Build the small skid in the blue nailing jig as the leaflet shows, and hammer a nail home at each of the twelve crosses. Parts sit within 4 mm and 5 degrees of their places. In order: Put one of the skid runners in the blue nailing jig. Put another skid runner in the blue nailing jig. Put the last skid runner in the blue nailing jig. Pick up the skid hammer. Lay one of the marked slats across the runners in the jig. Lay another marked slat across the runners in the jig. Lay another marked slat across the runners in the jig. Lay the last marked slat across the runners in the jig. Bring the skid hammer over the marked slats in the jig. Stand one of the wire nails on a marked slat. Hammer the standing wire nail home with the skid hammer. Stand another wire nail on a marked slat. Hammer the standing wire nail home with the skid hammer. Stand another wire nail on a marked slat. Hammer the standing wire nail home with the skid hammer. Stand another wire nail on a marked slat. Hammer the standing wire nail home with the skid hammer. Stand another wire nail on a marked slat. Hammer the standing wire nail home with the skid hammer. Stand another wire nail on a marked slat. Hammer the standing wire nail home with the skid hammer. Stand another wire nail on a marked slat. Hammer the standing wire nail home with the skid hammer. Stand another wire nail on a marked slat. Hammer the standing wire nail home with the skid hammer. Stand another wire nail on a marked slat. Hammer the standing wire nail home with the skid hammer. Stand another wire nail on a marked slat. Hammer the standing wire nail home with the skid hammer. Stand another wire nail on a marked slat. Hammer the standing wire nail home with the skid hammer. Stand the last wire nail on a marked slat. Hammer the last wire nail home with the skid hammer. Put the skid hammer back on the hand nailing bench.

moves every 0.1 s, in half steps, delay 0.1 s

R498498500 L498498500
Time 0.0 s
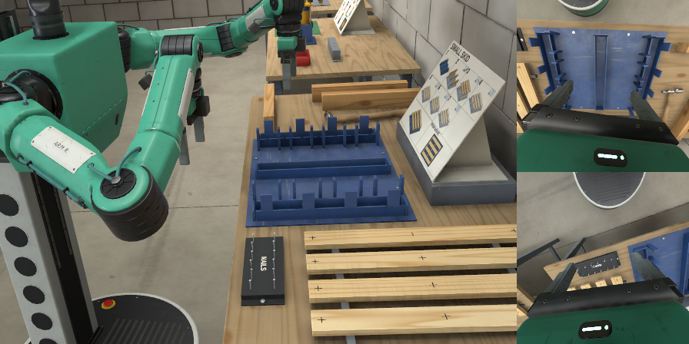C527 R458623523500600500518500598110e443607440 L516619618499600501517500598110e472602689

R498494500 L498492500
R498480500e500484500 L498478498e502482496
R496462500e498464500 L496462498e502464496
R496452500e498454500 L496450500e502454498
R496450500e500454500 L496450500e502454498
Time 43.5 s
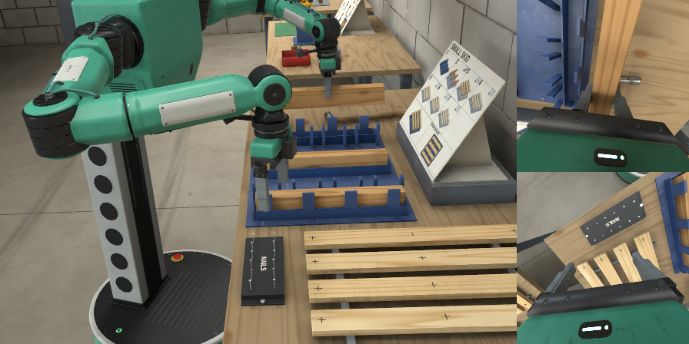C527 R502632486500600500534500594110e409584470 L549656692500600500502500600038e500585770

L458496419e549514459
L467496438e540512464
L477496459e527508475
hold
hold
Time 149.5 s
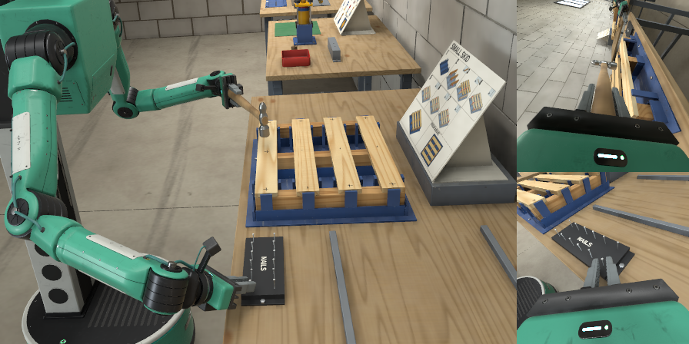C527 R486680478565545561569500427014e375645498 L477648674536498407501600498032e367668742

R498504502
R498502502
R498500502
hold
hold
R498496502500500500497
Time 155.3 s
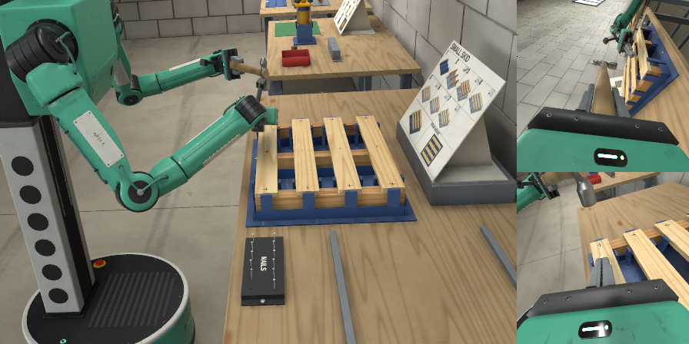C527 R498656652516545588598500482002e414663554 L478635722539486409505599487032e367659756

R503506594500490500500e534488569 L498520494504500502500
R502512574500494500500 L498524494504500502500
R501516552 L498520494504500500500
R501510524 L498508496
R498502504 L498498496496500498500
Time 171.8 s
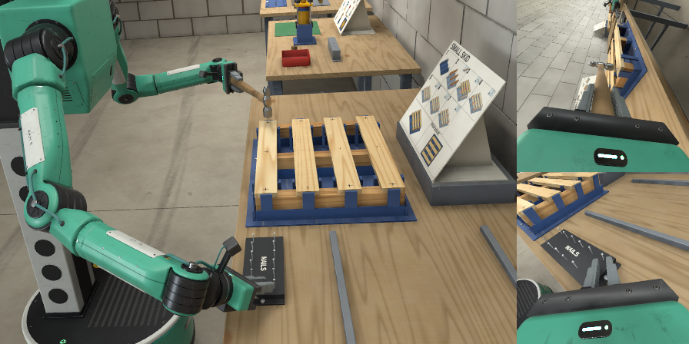C527 R496678476565545561569500427014e386641497 L476646720540497408500600497034e363658757

L502664506551502521500e495472536
L496554506512500508500e496494508
L490318498447500477500e513528464
L488312494453502477500
L488416498480502489500
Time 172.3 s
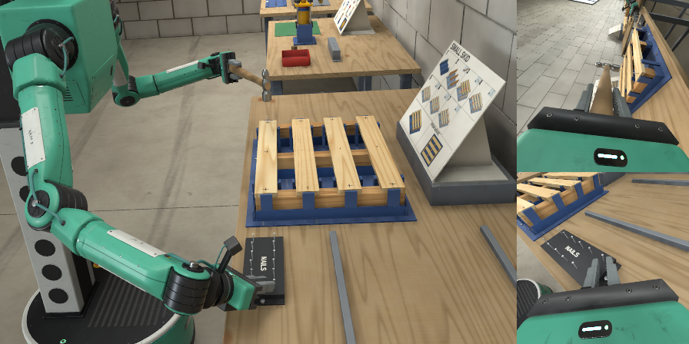C527 R496678476565545561569500427014e386641497 L476631719539484409506599485032e364660755

hold
hold
R498496502 L498484506492500498500
L498498506494500500500
L508634504534498515500
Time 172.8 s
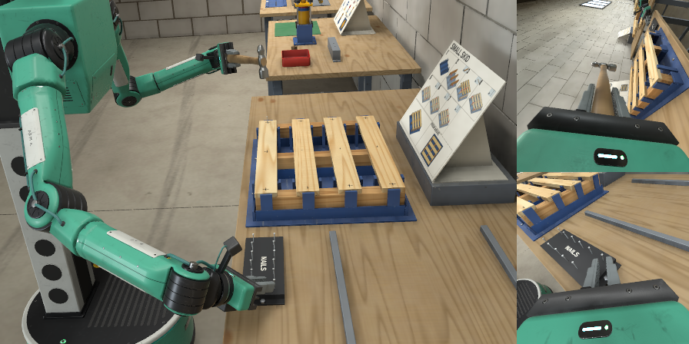C527 R496678475565545561569500427014e386641497 L475626719539480410507598482032e365660754

L512738506565498528500e487470538
L500552504510500506500e496494508
L488338500451500477500e513526466
L496462498496500498500e502498504
L502658502549500521500e495474534
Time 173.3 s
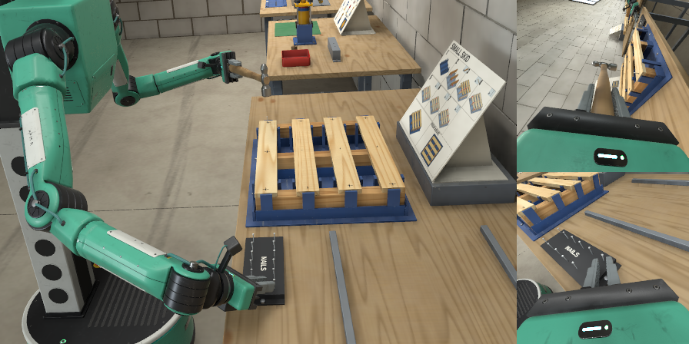C527 R496678476565545561569500427014e386641497 L476634720540487409505599488033e364660755

L498548504510500508500
L488338502453502479500
L496464498496500498500
L504664502549500521500e493474534
L498552504510500506500e494494510
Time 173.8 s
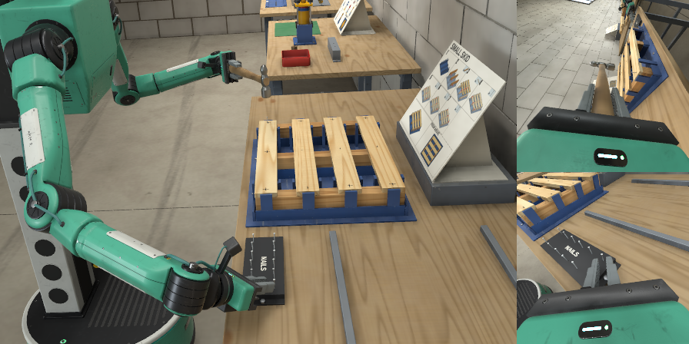C527 R496679475565545561569500427014e386641497 L476647719540500408499600499032e364659756

L488336504453500477500e511522468
L496466498496500498500e502498500
L504662502549500521500e495474532
L498552504510500508500
L486312502445502475500
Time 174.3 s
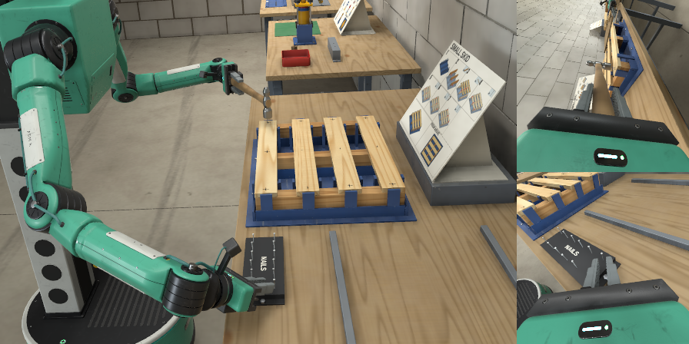C527 R496678475565545561569500427014e386641497 L477654720540506408497600505037e363657758

L484312498449502477500
L488418498
L496492502494500498500
hold
L498500502494500496500
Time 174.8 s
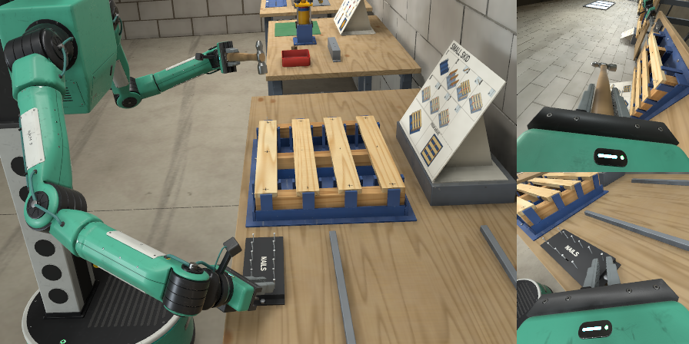C527 R496678475565545561569500427014e386641497 L475625720538478410508597479032e365661753

L498498500
L496414498470500485500
L490270496427498466500e568540432
L490334496445500475500e551528449
L502596496524500511500e475486523
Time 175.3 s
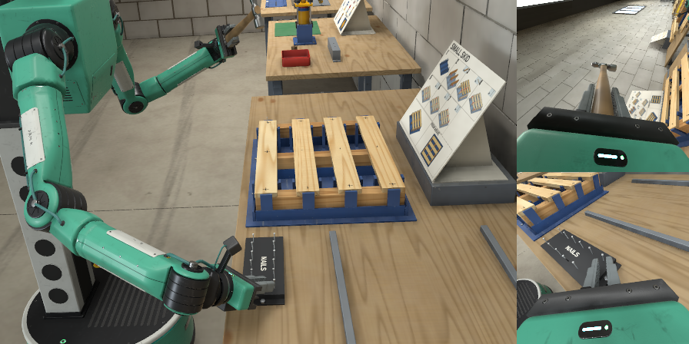C527 R496678475565545561569500427014e386641497 L474597719533447422522585452032e371665747

L518812502587498542500e428454578
L516876512607500549500e452442585
L504704510557502524500e487470540
L492402498466500485500e509522470
L486204490421500466500e534540443
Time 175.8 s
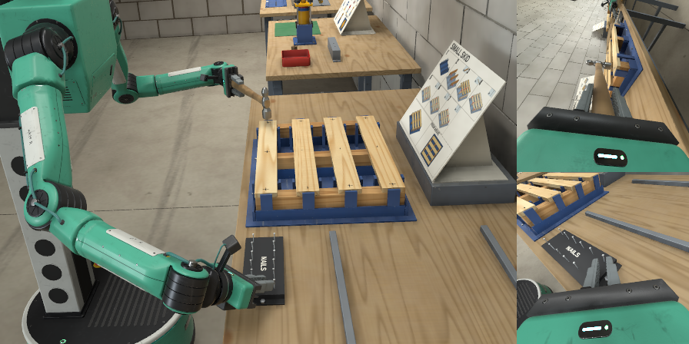C527 R496678476565545561569500427014e386641497 L477652720540499408500600498032e364658757

L476122497401500453500e582548418
L478288505439502470500e558534442
L500592504522500509500e477490519
L520810505583498540500e430456572
L516874514603500549500e452444581
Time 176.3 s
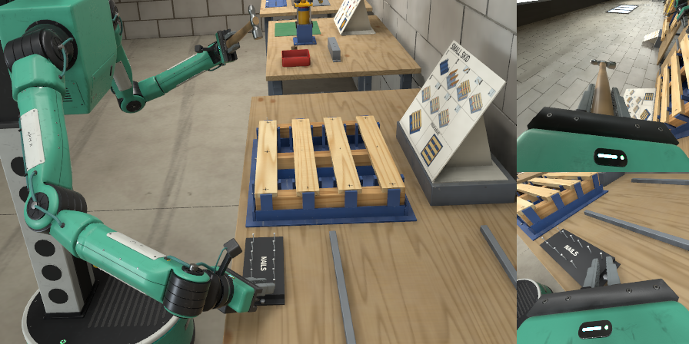C527 R496679475565545562569501427014e386641497 L476619718538468413513595471032e370664748

L504702510e487472538
L490400496466500485500
L488288492445500475500
L486356498468502483500
L492464502
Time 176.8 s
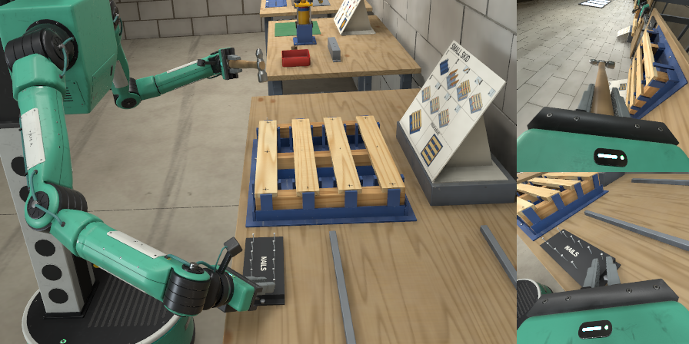C527 R496679475565545561569500427014e386641497 L476628718538478410509598480032e365661753

L498498504
hold
hold
hold
L498496502
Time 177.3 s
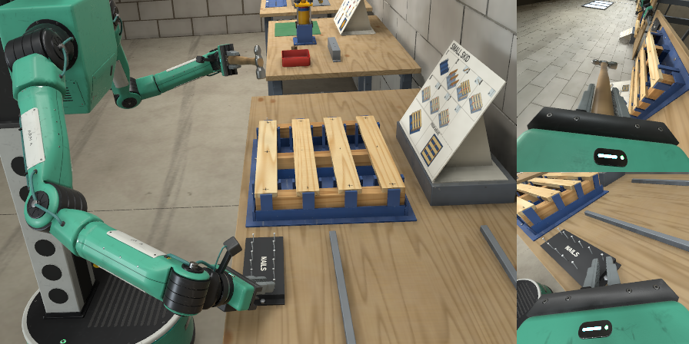C527 R496678475565545561569500427014e386641497 L475628719538479410508598480032e365661753

L498496504
hold
hold
hold
L512346506449500479500
L522246513419500468500e604534433
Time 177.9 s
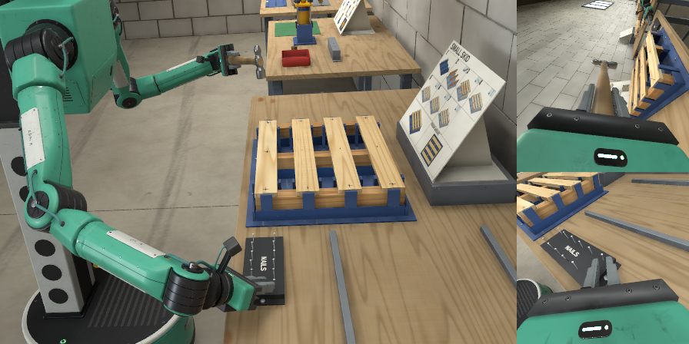C527 R496678475565545561569500427014e386641497 L476628719538479410508598480032e366661753

L514438508476500491500e536506485
L506720502555500525500e443476544
L498860506597498541500e424458570
L490822512591500538500e458460557
L492560502512500506500e494496504
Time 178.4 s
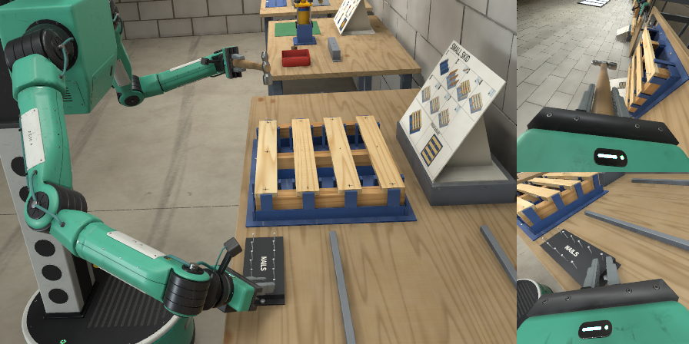C527 R496678475565545561569500427014e386641497 L480642720540494409502600494032e367658757

L500292492435500476500e527534455
L502150494407500461500e570542434
L492166504407502459500e594542419
L490434506478502491500e521512475
L498718502559500524500e441474548
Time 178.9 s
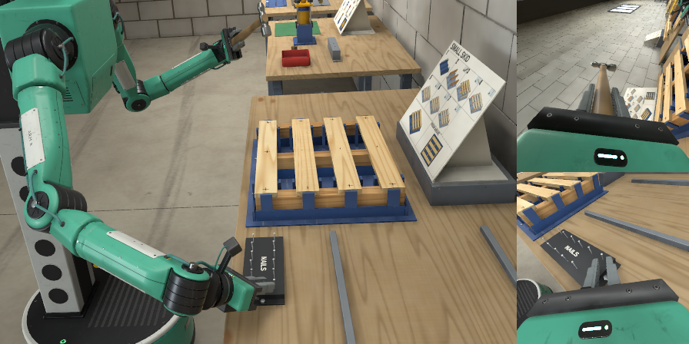C527 R496678475565545561569500427014e386641497 L480601720535451420518587454032e377664747

L500864506599498543500e422454576
L492824512593500538500e460456561
L492556504512502504500e496500500
L498316494443502480500
L498308496451500481500
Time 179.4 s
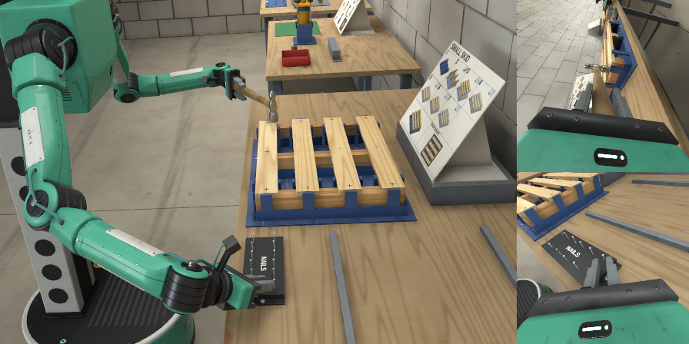C527 R496678476565545561569500427014e386641497 L479654721540501408499600500032e365659756

L492416500478500489500
hold
hold
L486498496
L474496489
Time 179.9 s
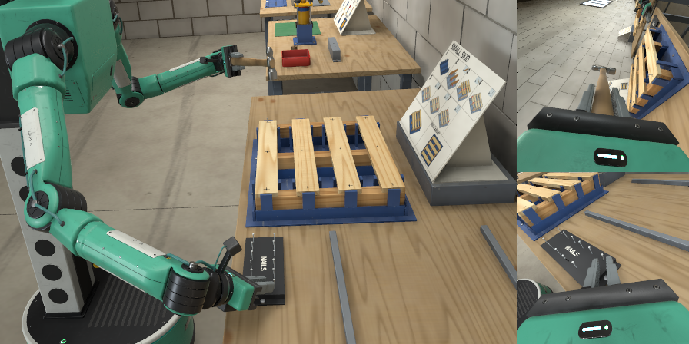C527 R496678476565545561569500427014e386641497 L479630721539480410507598481032e368661754

L468494487
L474520489500502500500
L492652498537500519500
L504744508563500532500e483464546
L500552504512500506500e496488516
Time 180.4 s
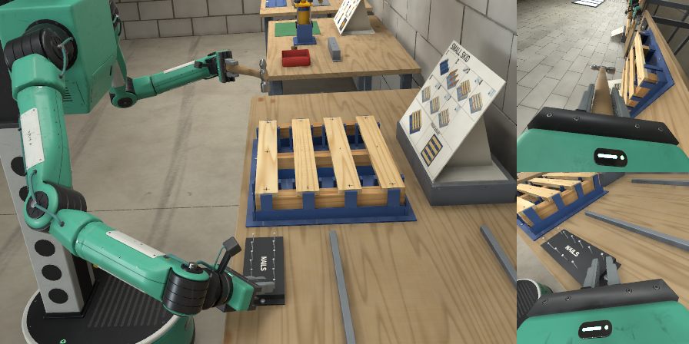C527 R496678475565545561569500427014e386641497 L474643718540494408501600494032e361660754

L492342498457500479500e509522472
L498466498500500500500e502494508
L502660506549500525500e497470540
L498548506510500508500e496494508
L492346500461500479500e511524470
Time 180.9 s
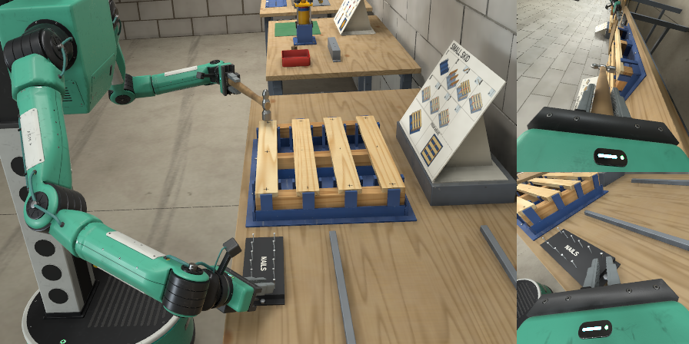C527 R496679475565545561569500427014e386641497 L474657718539506408495600505040e361658757

L498468498502500500500e502498504
L502660506551500525500e499472536
L498550506512500508500e498494508
L492320498449500475500e513528464
L490314494453502477500
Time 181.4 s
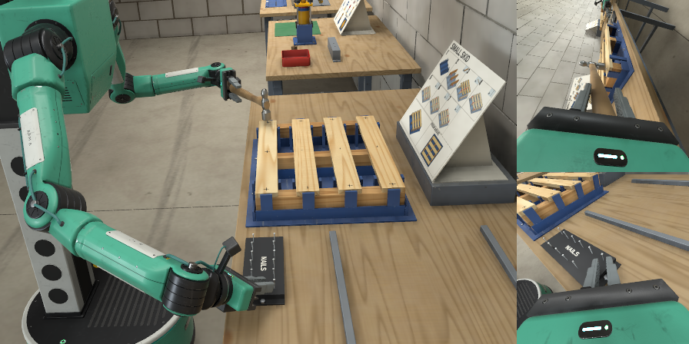C527 R496678475565545561569500427014e386641497 L474654719540503408497600502033e361659756

L490414498480502489500
L494492502494500498500
hold
L500498502494500496500
L502496504
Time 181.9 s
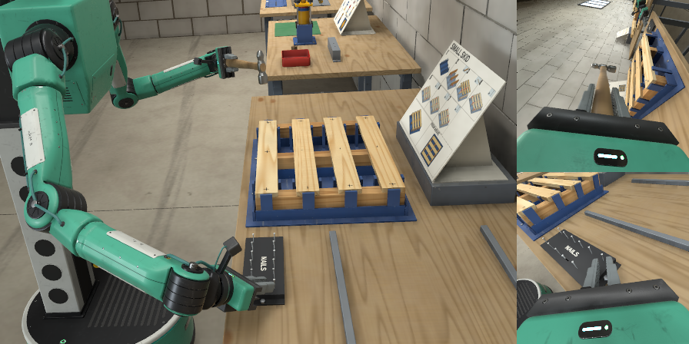C527 R496678475565545561569500427014e386641497 L473631718539482410506598483032e362661753

L506522508500500500500
L512652510536498517500
L510744512563498530500e491466544
L500552504510500506500e496490514
L490342496457500481500e509518476
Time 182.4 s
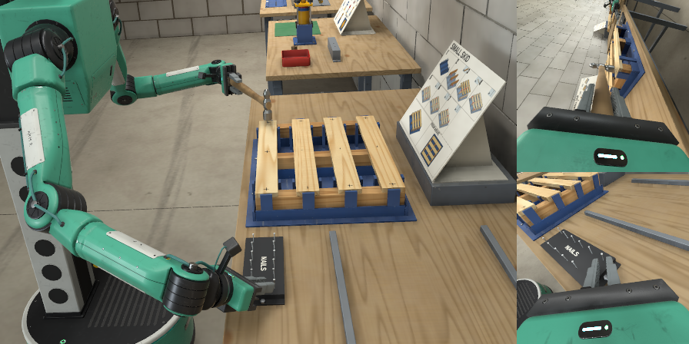C527 R496678475565545561569500427014e386641497 L476658720540506408496600505040e362658757

L498464496502500500500e502492512
L502660506551500523500e499472538
L498552506512500508500e498494510
L492342500455500481500e511520472
L498468498498500500500e504496504
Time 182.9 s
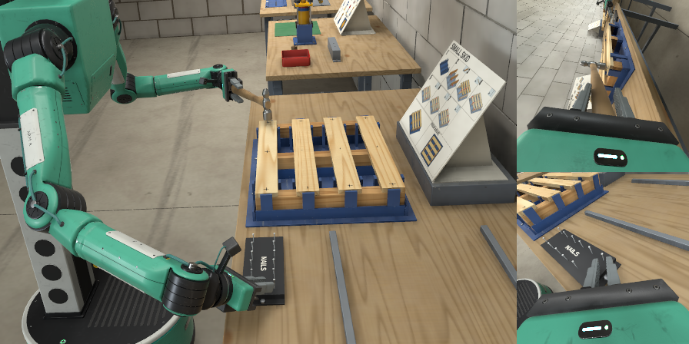C527 R496678476565545561569500427014e386641497 L476655720540500408498600499033e362659756

L502662506551500523500e501474534
L498552506510500506500e500496506
L492320498447500475500e515526466
L490314496455500477500e517520472
L488416498482502490500e512508488
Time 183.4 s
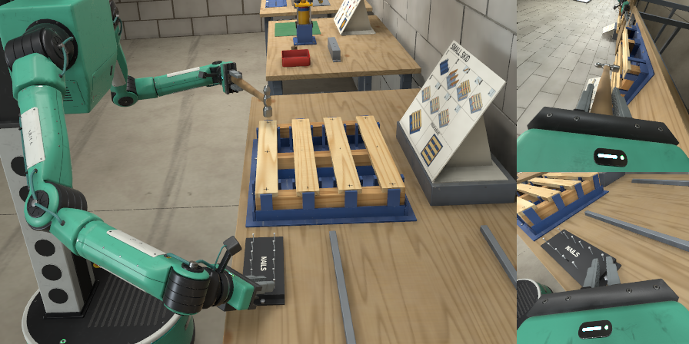C527 R496678476565545561569500427014e386641497 L476641719540486409503599487036e363661754

Le504504496
L498500504496500498500
hold
L498496500
L494494500496500496500
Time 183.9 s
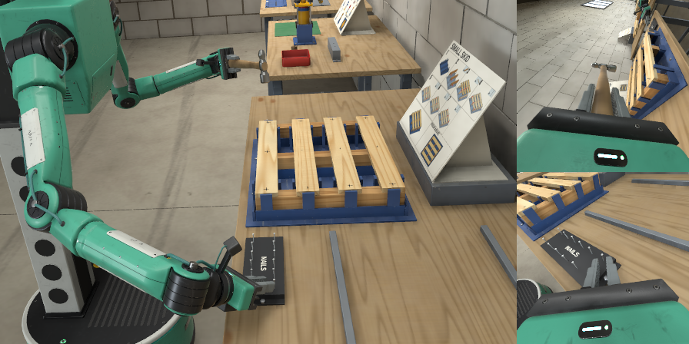C527 R496678475565545561569500427014e386641497 L475631719539480410507598481032e364661753

L492520500502500498500
L506650506538498515500
L514742512565498530500
L502554506512500508500
L490342494457500481500
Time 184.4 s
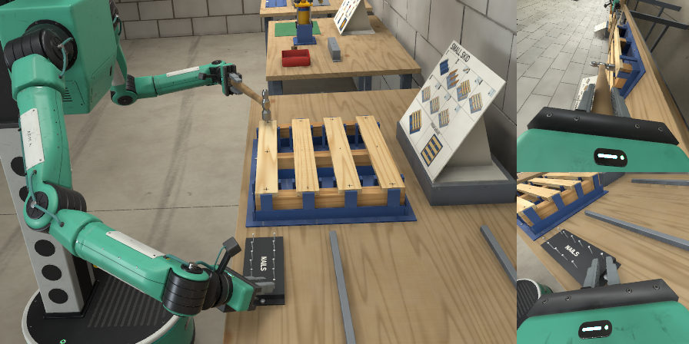C527 R496678475565545561569500427014e386641497 L476658720539505408498600505039e363659756

L498466496508500502500e501484520
L506662510557500524500e499462550
L500550510514500510500e498490516
L490344498457500481500e505520474
L498468496500500498500e500496506
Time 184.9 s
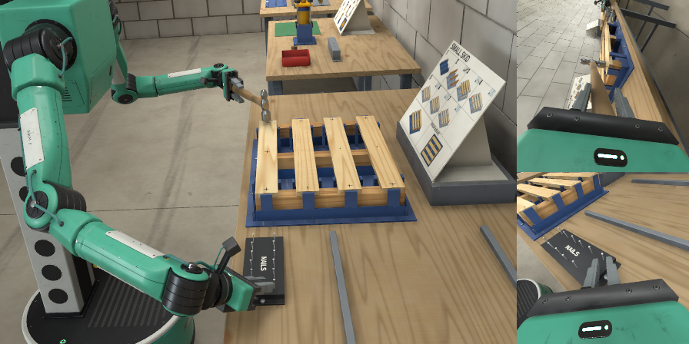C527 R496678476565545561569500427014e386641497 L476655720540502408498600501033e363659756

L506658508551500521500e503474534
L500550508510500508500e500496506
L490320498447500479500e509524466
L486312492453500479500
L486414498480502489500
